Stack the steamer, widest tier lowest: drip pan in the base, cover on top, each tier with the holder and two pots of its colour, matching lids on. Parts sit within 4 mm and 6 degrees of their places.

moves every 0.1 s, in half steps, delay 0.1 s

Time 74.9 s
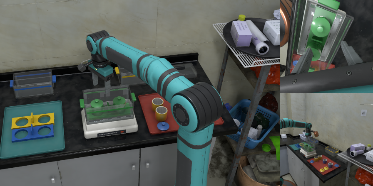C540 R469737545499600500429500571075

R573498614501528498500
R575502613501528498500
R575506613501528498500
R573506614501528498500
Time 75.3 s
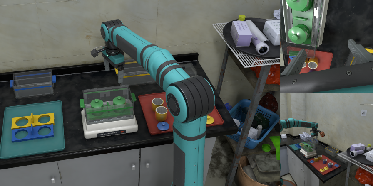C540 R481736565499600500442500582099

R573508614501528498500
R572508613501528498500
R572506613500528500500
R572508613500528500500
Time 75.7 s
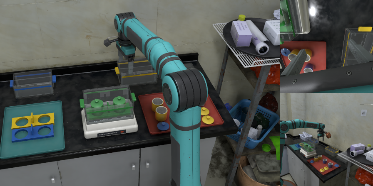C540 R493738585500600500457500590099

R570514606501528498500
R562520596501524498500
R546526568503518500500
R530528540
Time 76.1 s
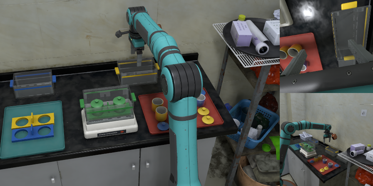C540 R505740605500600499473501596099

R513520515
R505510504500502500500
hold
hold
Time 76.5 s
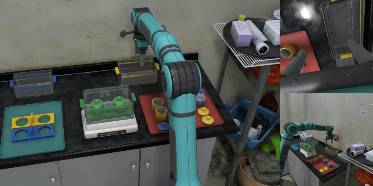C540 R508744610500600500477500597099

hold
hold
R502512501500500500460
R504532505500500500460
R505560506500500500460
